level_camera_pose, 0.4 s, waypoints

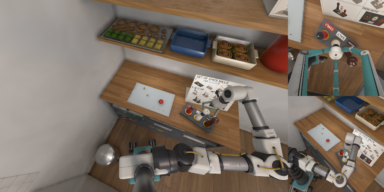R 505 801 301, 0 100 0, 83 0 -56, 44, tips 0 -29 198, 24 15 199, -25 14 199. Base. Camera 1011, -1 87 49, 100 1 0
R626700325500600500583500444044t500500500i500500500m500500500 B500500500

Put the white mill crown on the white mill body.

R626707325501600501583500444029t500513497i482490495m518491495
